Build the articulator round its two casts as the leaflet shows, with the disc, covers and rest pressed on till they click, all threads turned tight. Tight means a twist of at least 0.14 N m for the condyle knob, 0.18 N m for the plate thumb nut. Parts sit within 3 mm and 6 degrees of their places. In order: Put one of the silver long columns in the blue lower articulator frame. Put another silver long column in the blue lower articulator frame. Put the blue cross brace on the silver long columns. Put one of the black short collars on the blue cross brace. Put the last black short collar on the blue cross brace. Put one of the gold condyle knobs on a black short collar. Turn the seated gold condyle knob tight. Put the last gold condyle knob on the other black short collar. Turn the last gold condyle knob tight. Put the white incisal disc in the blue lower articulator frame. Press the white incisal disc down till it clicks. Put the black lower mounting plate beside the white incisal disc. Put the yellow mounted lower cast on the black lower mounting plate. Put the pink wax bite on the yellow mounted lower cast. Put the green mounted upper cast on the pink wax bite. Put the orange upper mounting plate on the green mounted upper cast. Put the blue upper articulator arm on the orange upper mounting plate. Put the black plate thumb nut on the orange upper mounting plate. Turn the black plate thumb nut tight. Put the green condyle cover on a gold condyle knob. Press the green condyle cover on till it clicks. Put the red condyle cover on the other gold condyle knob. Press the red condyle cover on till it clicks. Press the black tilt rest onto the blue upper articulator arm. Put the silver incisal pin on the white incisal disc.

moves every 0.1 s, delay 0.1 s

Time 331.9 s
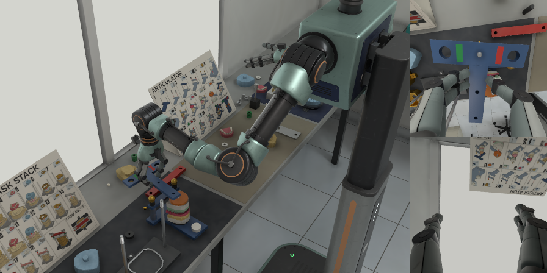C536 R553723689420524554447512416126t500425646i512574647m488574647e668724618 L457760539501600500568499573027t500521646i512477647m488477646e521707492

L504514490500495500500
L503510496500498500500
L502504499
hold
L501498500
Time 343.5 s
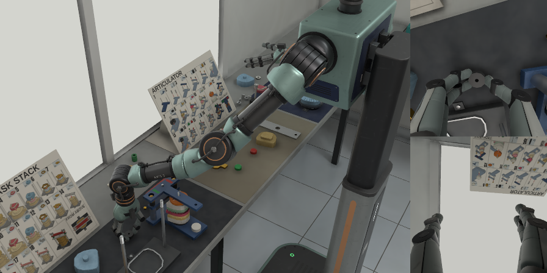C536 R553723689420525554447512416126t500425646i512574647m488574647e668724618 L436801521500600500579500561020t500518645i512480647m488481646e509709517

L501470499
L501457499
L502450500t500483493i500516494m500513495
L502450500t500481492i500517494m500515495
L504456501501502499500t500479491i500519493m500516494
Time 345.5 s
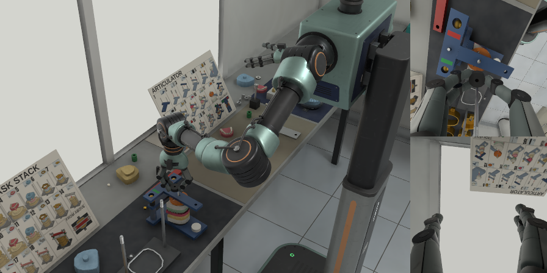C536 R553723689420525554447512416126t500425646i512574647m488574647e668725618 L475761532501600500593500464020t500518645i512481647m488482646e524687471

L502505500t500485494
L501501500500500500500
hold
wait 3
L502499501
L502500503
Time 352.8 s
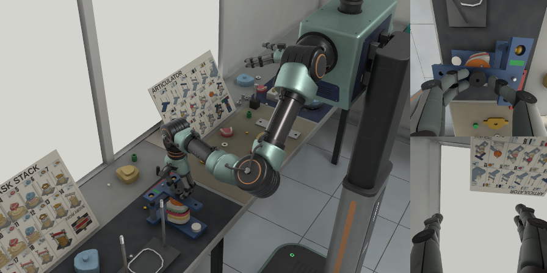C536 R553723689420525554447512416126t500425646i512574647m488574647e668725618 L477768538500600500418500558034t500526645i512475646m488475646e531704480

L501498499500453501500
L501499499500447500500
L501499499500445500500
L501499499500444500500
L502499500500445500500
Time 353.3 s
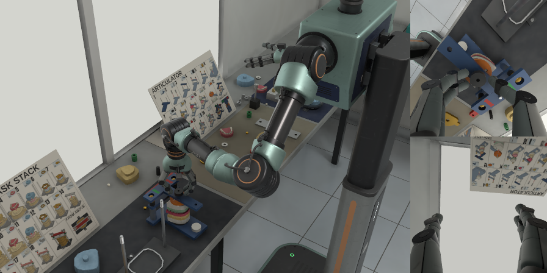C536 R553723689420525554447512416126t500425646i512574647m488574647e668725618 L477768537500600500403500474034t500526645i512475646m488475646e531703480

L502499500500445500500
L502499500500446500500
L502499499500445500500
L502499499500445500500
L502499500500445501500
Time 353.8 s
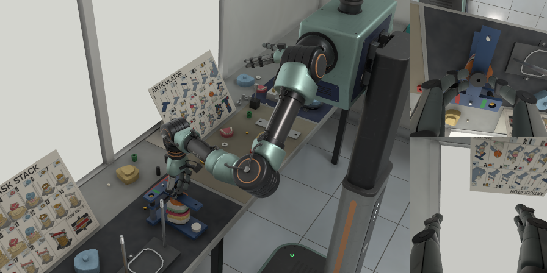C536 R553723689420525554447512416126t500425646i512574647m488574647e668725618 L477768537500600500472500404034t500526645i512475646m488475646e531703479

L502499500500446501500
L502499501500445500500
L502499501500444500500
L502499501500444500500
L502499500500445500500
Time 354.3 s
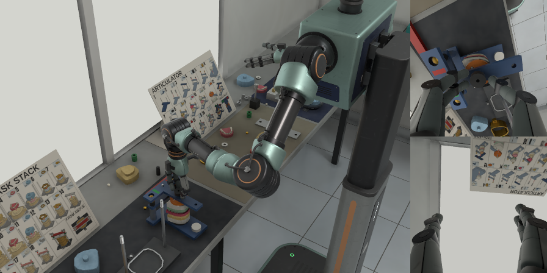C536 R553723689420525554447512416126t500425646i512574647m488574647e668725618 L478768537500600500566500425034t500526645i512475646m488475646e531703479

L502499501500446500500
L501499501500446501500
L501499501500445501500
L501499501500444500500
L501499501500445500500
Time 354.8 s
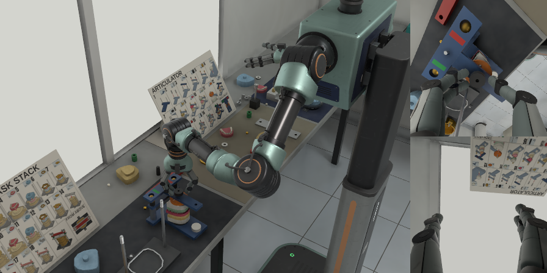C536 R553723689420525554447512416126t500425646i512574647m488574647e668725618 L478768538500600500599500516034t500526645i512475646m488475646e531704479

L501499501500447500500t500496500i500504500m500503500
L501499500500455501500t500495500i500505500
L500499500500468501500m500504500
L501499500500482500500t500495500i500505500m500504501
Lt500495500i500505500m500504501
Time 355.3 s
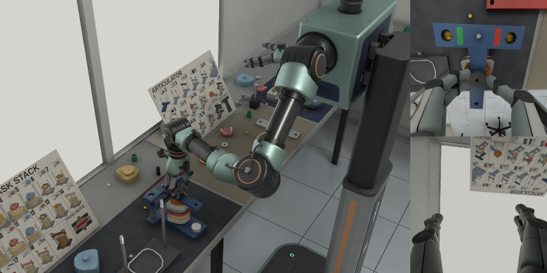C536 R553723689420525554447512416126t500425646i512574647m488574647e668725618 L478768538500600500559500581026t500522645i512479646m488479646e531704480

Lt500495500i500500501m500501500
Lt500493497i500506498m500506498
L501500500t500479490i500518493m500517493
L501503500t500467481i500528487m500528488
L501505500500502500500t500465478i500530485m500529486
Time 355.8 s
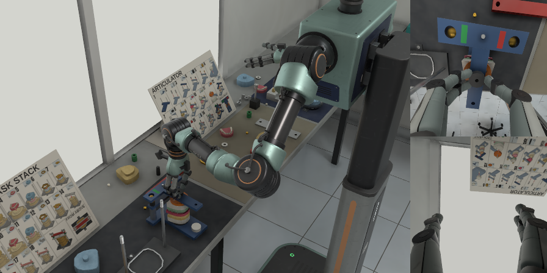C536 R553723689420525554447512416126t500425646i512574647m488574647e668725618 L478769538500600500557500582019t500517645i512481646m488481646e532704480

L501504500500507500500i500530486m500530486
L501504500500515500500
L501503499500532500500t500467480
L501503499501547499500
L501503499500554499500
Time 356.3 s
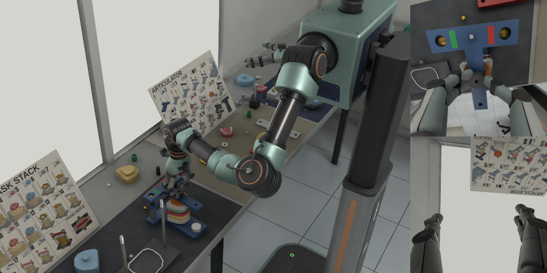C536 R553723689420524554447512416126t500425646i512574647m488574647e668725618 L478769538500600500587500550018t500517644i512482645m488480646e532705480

L501503498500556500500
L501503499500556500500
L500503499500557499500
L500503499500555499500
L500503499500557499500
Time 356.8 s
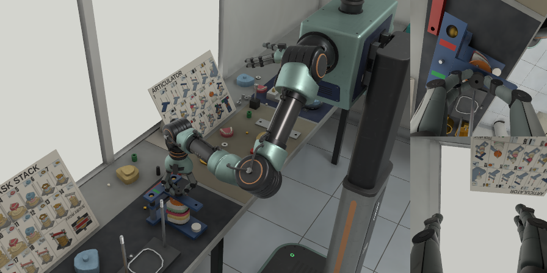C536 R554723689420524554447512416126t500425646i512574647m488574647e668725618 L478769537499600500588500453018t500517644i512482645m488481646e532704480

L500503499500557499500
L499503499500555499500
L499504499500557499500
L500504500500557500500
L500503500500556500500
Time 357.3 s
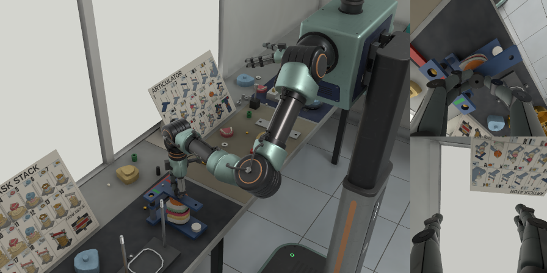C536 R554723689420524554447512416126t500425646i512574647m488574647e668725618 L478769537499600500505500400018t500517644i512483645m488481646e531703479

L500503501500555499500
L499503501499556499500
L500503501500557500500
L501503501500556500500
L501503501500557500500
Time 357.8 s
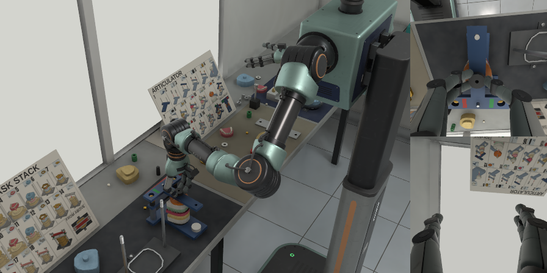C536 R553723689420524554447512416126t500425646i512574647m488574647e668725618 L477769537500600500418500443018t500517644i512483645m488481646e531704479

L500503502500556500500
L500503501500556500500
L501503501499555500500
L502503501499553500500
L502503502500543500500
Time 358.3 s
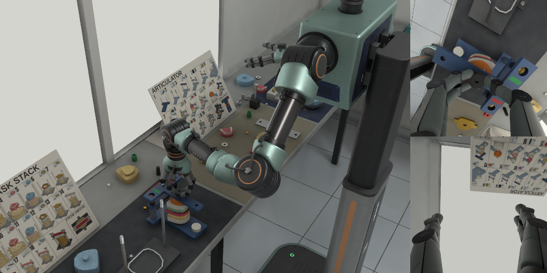C536 R553723689420524554447512416126t500425646i512574647m488574647e668725618 L477769537500600499408500538018t500517644i512483645m488481646e531705481

L501503501500531500500
L501503501500518500500
L502503501501508500500
L502500501
L502498500500500500500t500474486i500521491m500524490
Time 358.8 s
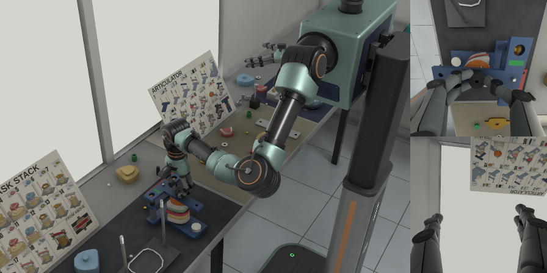C536 R553723689420524554447512416126t500425646i512574647m488574647e668725618 L477769538500600500423500564018t500517644i512483645m488481646e531705480

Lt500490497i500508498m500509498
Lt500501500i500499500m500499500
Lt500502500i500498500m500498500
Lt500502500i500497500m500497500
Lt500502500i500497500m500497500
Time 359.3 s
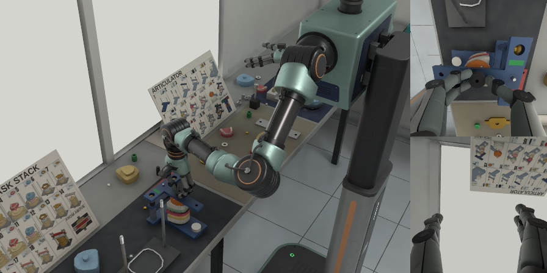C536 R553723689420524554447512416126t500425646i512574647m488574647e668725618 L477769538500600500423500564025t500521645i512480646m488478646e531704480

Li500497500
Lt500502499m500499500
hold
Lt500502500i500498500m500499500
L501498500500499500500t500503501
L500498500500492500500
L500498500500483500500t500502501m500499500
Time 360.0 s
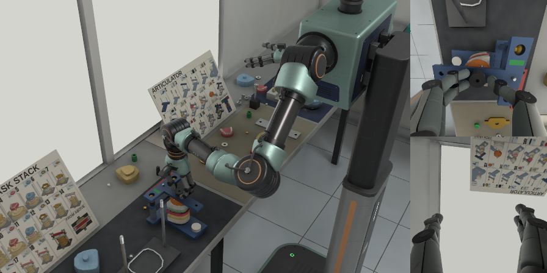C536 R553723689420525554447512416126t500425646i512574647m488574647e668725618 L477769538500600500420500560032t500525645i512476646m488476646e531704480

L501498500500467500500i500499500
L501498499500453501500
L501499499500447501500t500501500
L501499499500445500500
L502499499500445500500
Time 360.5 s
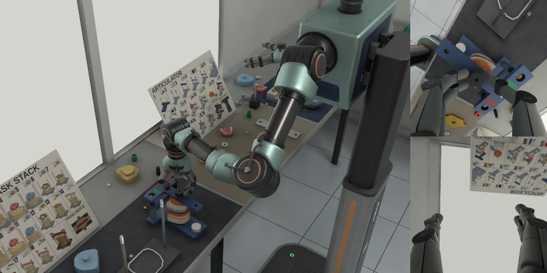C536 R553723689420525554447512416126t500425646i512574647m488574647e668725618 L477768537500600500401500484034t500526645i512475646m488475646e531704480

L502499499500444500500
L502499500500446500500
L502499500500445500500
L502499500500445500500
L502499499500445500500
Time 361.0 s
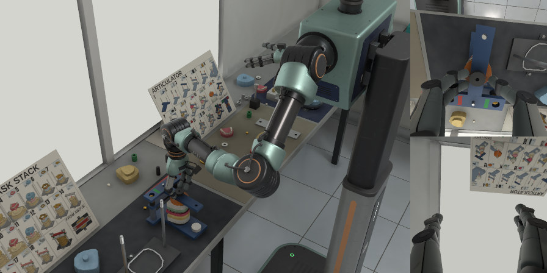C536 R553723689420525554447512416126t500425646i512574647m488574647e668725618 L477768537500600500461500408034t500527645i512475646m488475646e531703479

L502499500500444500500
L502499500500446500500
L502499501500445500500
L502499500500446501500
L501499501500446501500
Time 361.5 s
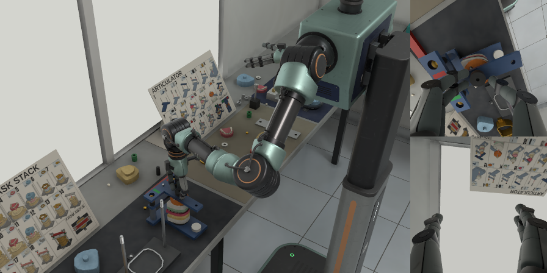C536 R553723689420525554447512416126t500425646i512574647m488574647e668725618 L478768537500600500558500419034t500527645i512475646m488475646e531703479

L501499501500446500500
L501499501500444500500
L502499501500445500500
L502499501500445500500
L501499501500446500500
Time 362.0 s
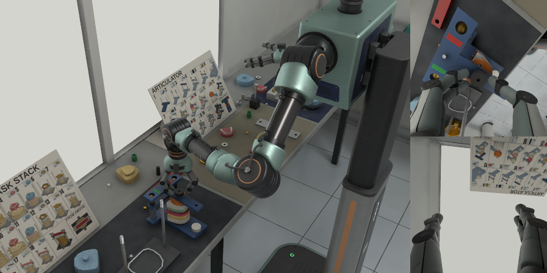C536 R553723689420525554447512416126t500425646i512574647m488574647e668725618 L478768538500600500600500506034t500527645i512475646m488475646e531704479

L501499501500445501500
L501499501500446501500t500496500i500503500m500504500
L501499500500455500500i500504500
L500499500500467500500t500496500m500504500
L500499500500482500500t500496500i500504500m500504500
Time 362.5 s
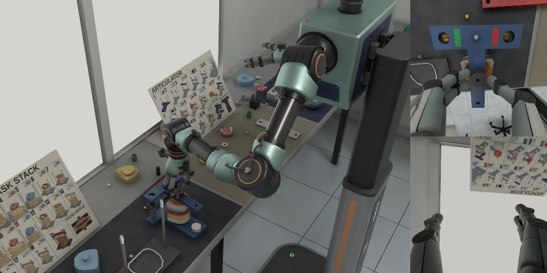C536 R553723689420525554447512416126t500425646i512574647m488574647e668725618 L478768538500600500562500579027t500523645i512478646m488478646e531704480

Lt500496500i500504500m500504500
Lt500496500m500504500
Lt500501500i500504500m500499500
Li500504501m500499500
L501502500t500499500i500499501m500501500
L501505500500502500500t500484494i500510496m500513496
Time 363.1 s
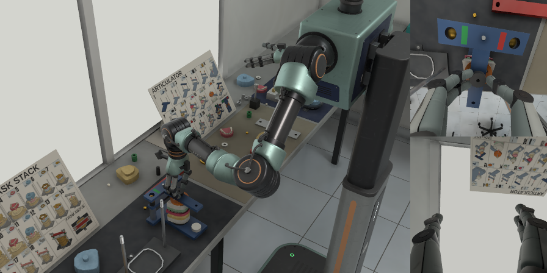C536 R553723689420525554447512416126t500425646i512574647m488574647e668725618 L477769538500600500557500582024t500522646i512482647m488479647e531704480

L502504500500507500500t500473488i500518492m500521492
L502502500500515500500t500476489
L502501499500532500500t500474487i500519491m500522491
L501501499500547500500t500471485i500522490m500525489
L501501498500554500500t500468482i500524488m500527487
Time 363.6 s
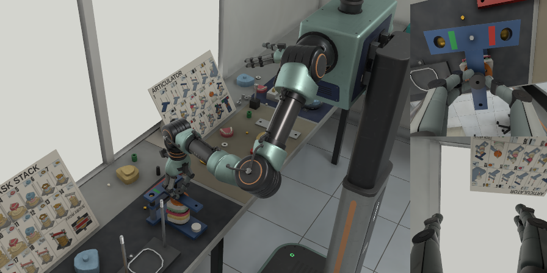C536 R553723689420525554447512416126t500425646i512574647m488574647e668725618 L478770538500600500586500550018t500518644i512484646m488481646e532705481

L502501498500556500500t500465479i500527487m500530486
L502501498500557500500
L501501498500556500500
L500500499500557500500i500526487
L500500499500555500500
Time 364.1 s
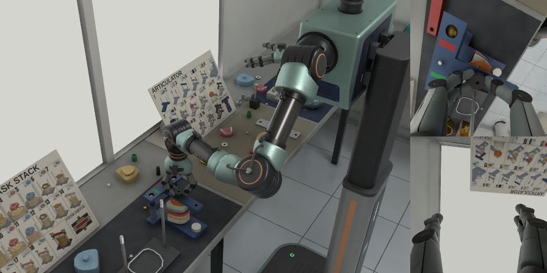C536 R553723689420524554447512416126t500425646i512574647m488574647e668725618 L478770537500600500588500452018t500518644i512484645m488481646e532704480

L500501499500556499500
L500501499500556499500
L500500499500556500500
L500500499500556500500
L500501500500557500500
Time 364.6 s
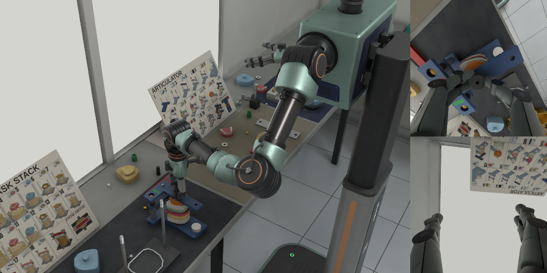C536 R553723689420524554447512416126t500425646i512574647m488574647e668725618 L478770537500600500505500400018t500518644i512484645m488481646e532704479

L500501500500555500500
L500500501500556500500
L500500501500556500500
L500500501500556500500
L500500502500555500500
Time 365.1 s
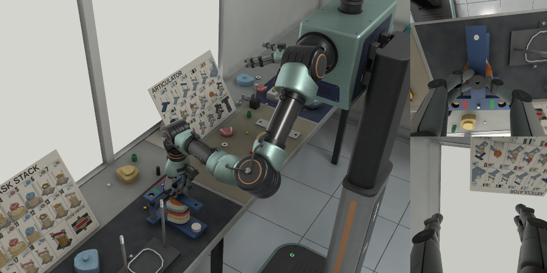C536 R553723689420524554447512416126t500425646i512574647m488574647e668725618 L477770537500600500418500443018t500518644i512484645m488481646e531704480

L501500502500556500500
L501500502500557501500
L501500502500556501500
L501500502500554500500
L501500501500542500500
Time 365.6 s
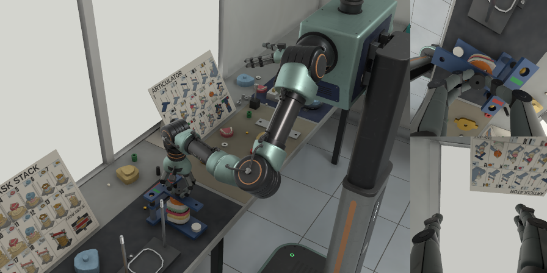C536 R553723689420524554447512416126t500425646i512574647m488574647e668725618 L477770537500600500408500539018t500518644i512484645m488481646e532705481

L502500501500529500500
L502500501500517500500
L501500501500507500500
L501498501
L502496501t500473487i500520492m500524490
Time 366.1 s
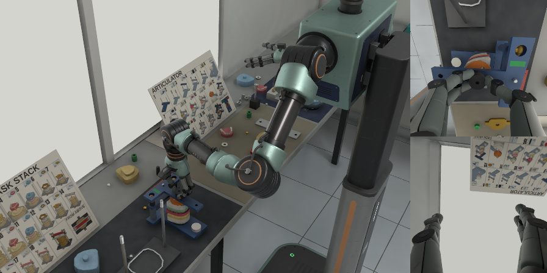C536 R553723689420525554447512416126t500425646i512574647m488574647e668725618 L477770537501600500423501564018t500518644i512484645m488481646e532705481

L502496501t500490497i500507498m500509498
Lt500501500i500499500m500499500
Lt500502500i500498500m500498500
Lt500502499i500497499m500497499
Lt500503499i500496499m500496499
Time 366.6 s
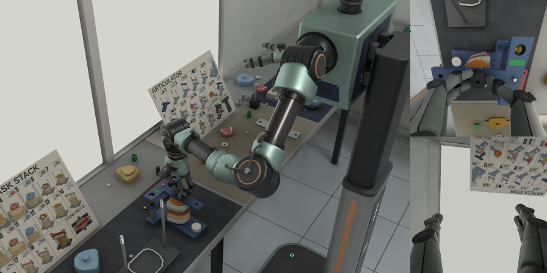C536 R553723689420525554447512416126t500425646i512574647m488574647e668725618 L477769538501600500423501564024t500521645i512482646m488479646e531705480

Li500497500m500497500
Li500498500
L501499500500499501500t500501501i500497501
L501498500500492501500t500502501i500497501m500499500
L501498500500483500500t500502501i500497501
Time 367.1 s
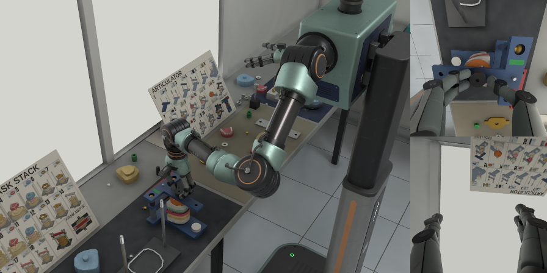C536 R553723689420525554447512416126t500425646i512574647m488574647e668725618 L477769538500600500420500560031t500524645i512477646m488476646e531704480

L501498499500467500500
L500499499500453500500
L501499499500447500500t500501500i500499500
L501499499500445500500
L501499499500444500500
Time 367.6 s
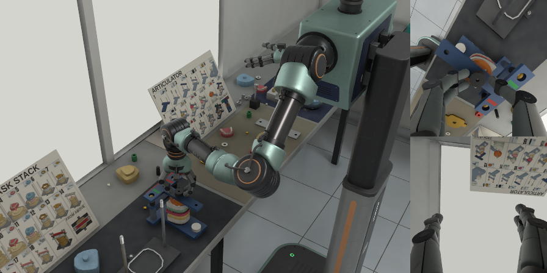C536 R553723689420525554447512416126t500425646i512574647m488574647e668725618 L477768537500600500401500484033t500526645i512475647m488475646e531704480

L502499499500445500500
L502499500500444500500
L502499500500445500500
L502499500500445500500
L502499499500445500500
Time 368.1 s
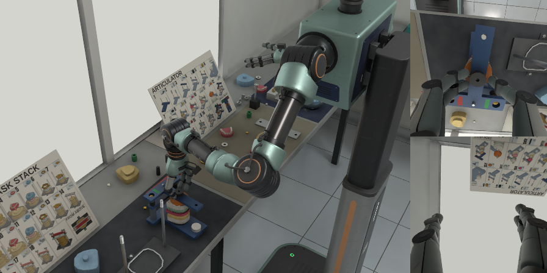C536 R553723689420525554447512416126t500425646i512574647m488574647e668725618 L477768537500600500461500408034t500526645i512475647m488475646e531703479

L502499500500444500500
L502499500500445500500
L502499501500446500500
L502499501500445500500
L502499501500445501500
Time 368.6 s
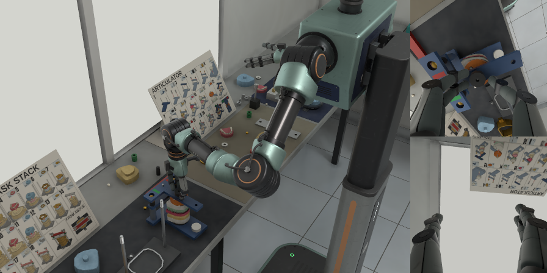C536 R553723689420525554447512416126t500425646i512574647m488574647e668725618 L478769537500600500558500419034t500526645i512475647m488475646e531703479

L502499500500445501500
L502499500500445500500
L501498501500446500500
L501499502500446500500
L501499501500445500500
